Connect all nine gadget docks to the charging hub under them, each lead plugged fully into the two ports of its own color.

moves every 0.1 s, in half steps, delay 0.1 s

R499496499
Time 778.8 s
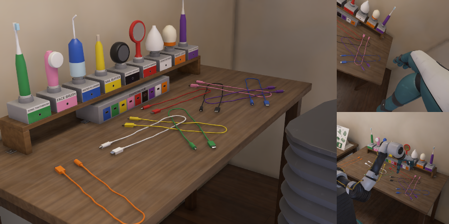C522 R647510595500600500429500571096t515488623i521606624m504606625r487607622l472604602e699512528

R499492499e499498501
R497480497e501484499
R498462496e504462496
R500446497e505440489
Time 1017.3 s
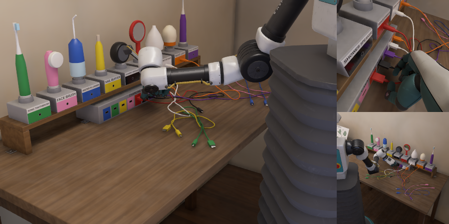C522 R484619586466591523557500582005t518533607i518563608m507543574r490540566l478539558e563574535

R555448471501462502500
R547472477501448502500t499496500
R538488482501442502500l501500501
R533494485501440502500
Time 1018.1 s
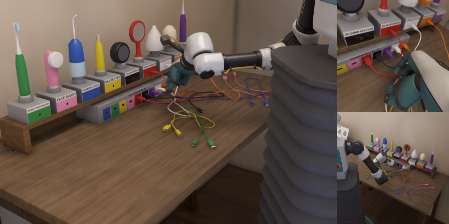C522 R500610577457590495490500599012t517528607i517567608m507543575r490540566l479539560e605568558

R508498493500484500500
hold
R499498498
R499498498500500500500
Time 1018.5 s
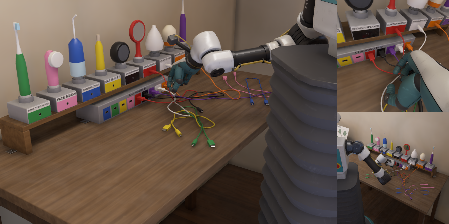C522 R502610576457590492483500598012t517528607i517567608m507543575r490540566l479539560e607565561

hold
hold
B499499500
B496497501
B492494503
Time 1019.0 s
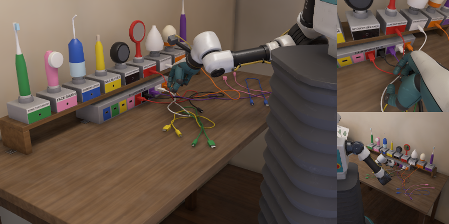C522 R502610576457590492483500598012t517528607i517567608m507543575r490540566l479539560e608565562

B488491504
B484488505
B480486506
B477483508
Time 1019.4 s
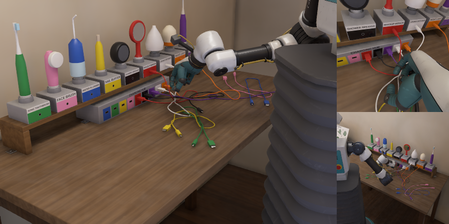C522 R505610579458590492481500598012t517528607i517567608m507543575r490540566l479539560e612565567

B474480509
B471478509
B468476510
B467475511
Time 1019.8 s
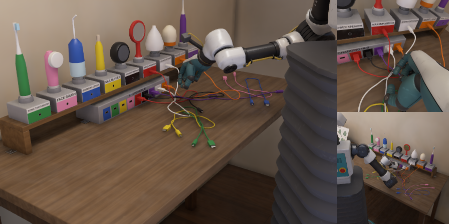C522 R512610585458590491479500598012t517528607i517567608m507543575r490540566l479539560e619565575

B465474511
B464473511
B462472512
B463472512
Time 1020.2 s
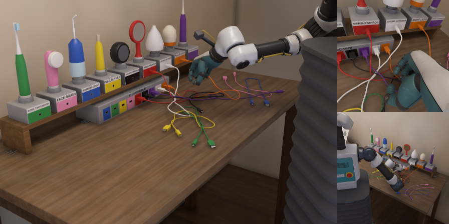C522 R524610597458590489475500597012t517528607i517567608m507543575r490540566l479539560e632565592

B462472512
B463472512
B465473512
B466474511
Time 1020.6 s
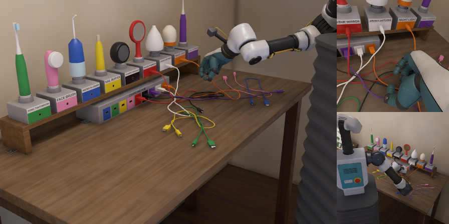C522 R534609607458590487472500596012t517528607i517567608m507543575r490540566l479539560e642565606

B468476510
B470478509
B473480509
B476482508
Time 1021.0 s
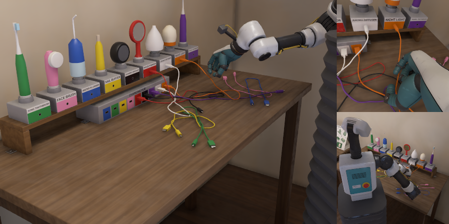C522 R542610616459590486469500595012t517528607i517567608m507543575r490540566l479539560e648565616

B479484507
R497498497500500500500 B483487505
B487490504
R499498496 B490493503
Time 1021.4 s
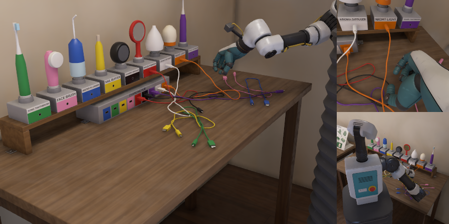C522 R547609623459590485467500594012t517528607i517567608m507543575r490540566l479539560e654565624

B494496502
hold
hold
hold
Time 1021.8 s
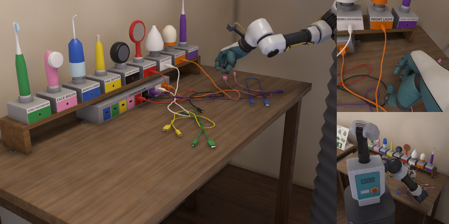C522 R549609624459590485467500594012t517528607i517567608m507543575r490540566l479539560e656565627

hold
hold
hold
hold
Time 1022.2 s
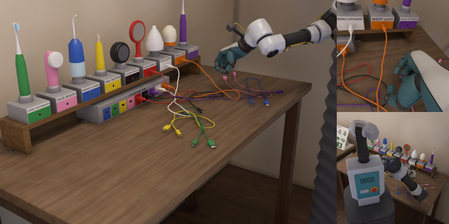C522 R549610624459590485467500594012t517528607i517567608m507543575r490540566l479539560e656565627

hold
hold
R501498487500486500500
R504500477500472500500
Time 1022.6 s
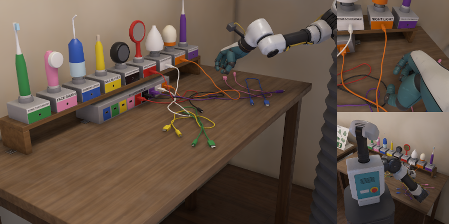C522 R549610624459590485466500594012t517528607i517567608m507543575r490540566l479539560e656565627

R507500467501458502500
R509500460499448503500
R509500456498444501500
R508500454498442501500
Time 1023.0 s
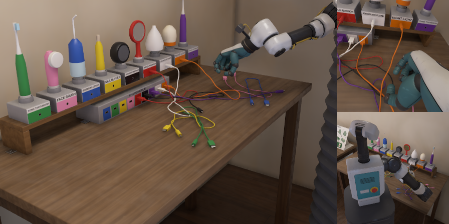C522 R551610617465590473439500579012t517528607i517567608m507543575r490540566l479539560e659559634

R506498453498442501500
R505500451499440503500
R506500453499442503500
R506502453498442501500
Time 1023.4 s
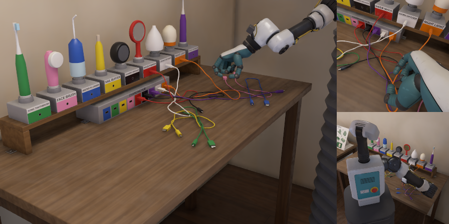C522 R553611606480589459410500544012t517528607i517567608m507543575r490540566l479539560e659548642

R506500453498442501500
R504500454498442501500
R508500459498442501500
R511500462499442498500
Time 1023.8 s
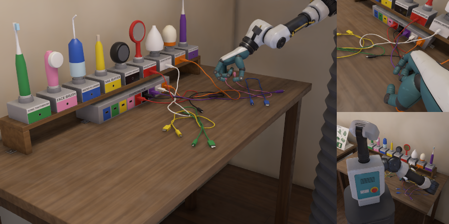C522 R555611598495588454400500510012t517528607i517567608m507543575r490540566l479539560e655546645

R515500471499442498500
R519500478499442498500
R526500488497442499500
R530500495497442499500
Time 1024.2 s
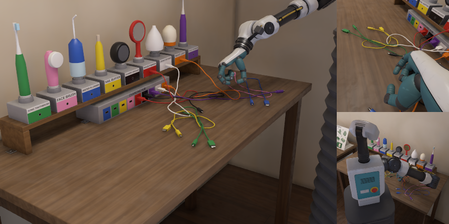C522 R559612593515588455405500470012t517528607i517567608m507543575r490540566l479539560e646540648

R534500504499442498500
R539500513499440498500
R547500523497440499500
R550498530497440499500
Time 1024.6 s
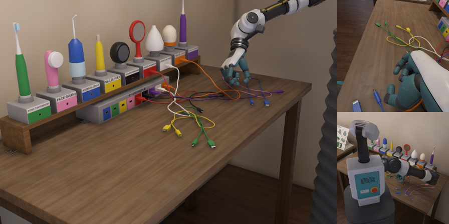C522 R567613595532588464424501435012t517528607i517567608m507543575r490540566l479539560e639538649

R551498534497440499500
R554500535499440498500
R554502535499442498500
R555502537501442497500
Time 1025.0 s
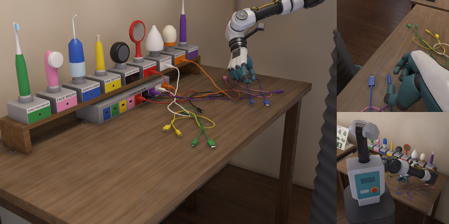C522 R578613603544587478457499410012t517528607i517567608m507543575r490540566l479539560e636539647

R555500537501442497500
R556500536501440497500
R556500535501440497500
R556502535501442497500
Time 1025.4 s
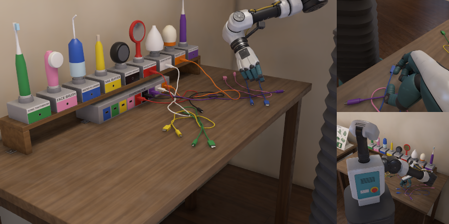C522 R589613612550587498496499400012t517528607i517567608m507543575r490540566l479539560e635543645

R553510533501444497500
R548520531501450497500
R533532520501466497500
R515538507502484499500
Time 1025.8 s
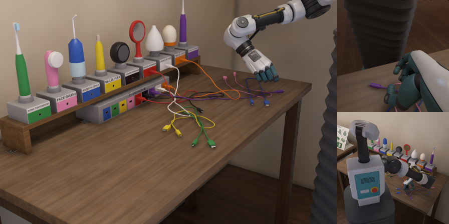C522 R599617619548586516533499406012t517528607i517567608m507543575r490540566l479539560e637548642

R504528499
hold
R499500498
hold
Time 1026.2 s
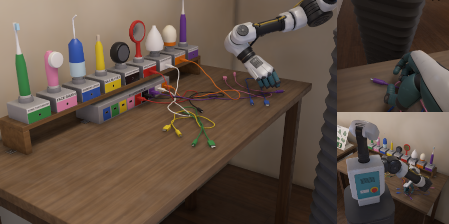C522 R600622620548586518536500407012t517528607i517567608m507543575r490540566l479539560e638554637

hold
R517508504502498499500
R532520511
R535530513500496500500
R523532511
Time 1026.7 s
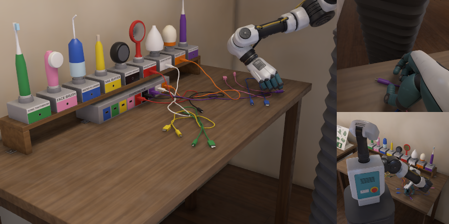C522 R604626622548586520538500407012t517528607i517567608m507543575r490540566l479539560e641554638

R512528504
R504522499
hold
hold
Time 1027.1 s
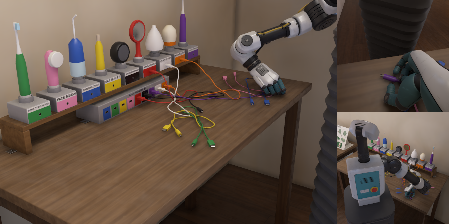C522 R606631623547586519538500408012t517528606i517567608m507543575r490540566l479539560e642558635

R499500498
hold
hold
Rt500503500i501496500
Rt500505500i501495500
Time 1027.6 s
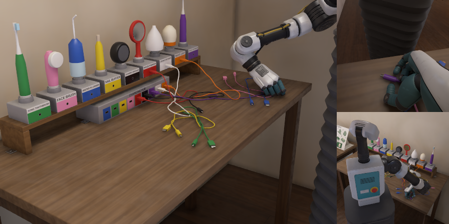C522 R606631623547586520538500408012t518528606i517567608m507543575r490540566l479539560e642558634

R499498498
Ri500495500
Ri500495500
R501498497t499501500i500495500
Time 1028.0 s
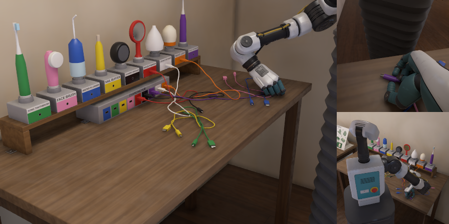C522 R606631623547586520538500408005t518532606i518561608m507543575r490540566l479539560e642558634

Rt500502500i501495500
Rt500503500i501495500
Rt500502500i500499500
Rt500503498i500497498m500500499r500500499l500500499
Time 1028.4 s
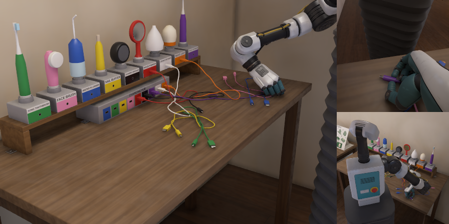C522 R606631623547586520538500408001t518533607i519556608m507543575r490540566l479539560e642558634

Rt500507497i501493496m500500497r500500497l500500497
Rt501508496i502491495
Rt500505498i501494497m500500497r500500497
Rt500504498i501496498m500500497r500500497l501501498
